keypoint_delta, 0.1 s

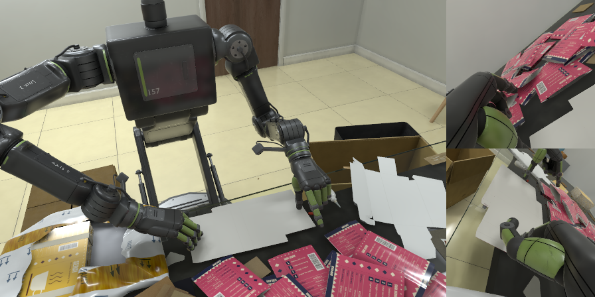R -147 646 514, 19 98 3, 98 -19 10, 1, tips 62 78 83, 22 102 125, 4 87 125, -13 81 122, -27 83 109. L 184 612 554, 10 91 -41, -22 42 88, 72, tips 15 12 123, 15 -105 124, 6 -44 75, -10 -40 66, -21 -39 59. Camera 660, -3 58 81, 100 5 0

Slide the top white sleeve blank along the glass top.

R499510499496502500505500501t500500500i500504499m500500500r500501500 L500511496502498495500502503t500500500i500500500m500500500r500500500l501500500
